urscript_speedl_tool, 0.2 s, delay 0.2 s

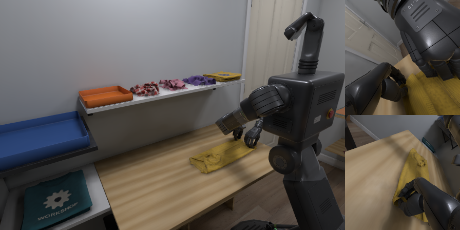R 527 698 1172, 0 100 0, -87 0 -49, 2, tips 16 42 121, 21 58 123, 4 61 123, -13 59 122, -28 62 109. L 456 697 1292, -5 100 7, -81 0 -59, 8, tips 15 -36 124, 21 -58 126, 4 -58 125, -13 -53 122, -28 -55 110. Base. Camera 1493, -2 35 94, 100 5 0

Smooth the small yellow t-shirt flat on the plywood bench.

speedl(in_tool([0.000, 0.000, 0.000, 0.00, 0.00, 0.00]), a=5) # right
rq_move(255) # right
set_thumb([-0.002, 0.005, 0.001]) # right
set_index([0.000, 0.000, 0.000]) # right
set_middle([0.000, -0.007, 0.002]) # right
set_ring([0.000, -0.006, 0.000]) # right
set_little([0.000, -0.006, 0.000]) # right
speedl(in_tool([0.000, 0.000, 0.000, 0.00, 0.00, 0.00]), a=5) # left
rq_move(255) # left
set_thumb([0.000, -0.017, -0.001]) # left
set_index([0.001, 0.018, -0.005]) # left
set_middle([0.000, 0.016, -0.001]) # left
set_ring([0.000, 0.000, 0.000]) # left
set_little([0.000, 0.000, 0.000]) # left
set_base([0.000, 0.000, 0.00])
